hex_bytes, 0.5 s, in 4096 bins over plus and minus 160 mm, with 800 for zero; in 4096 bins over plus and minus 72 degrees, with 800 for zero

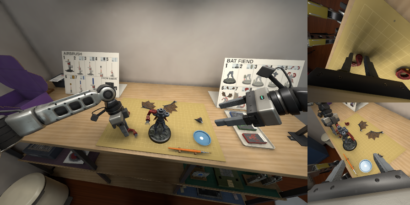R 233 255 244, -59 71 39, 55 0 84, 85. L -133 428 293, 25 95 -18, -22 24 95, 33. Base. Head 0 40. Camera 453, 0 64 76, 100 0 0

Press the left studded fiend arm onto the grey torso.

8008008008008008003A37E07DD7787FE7FE7FAFFB800800800800800
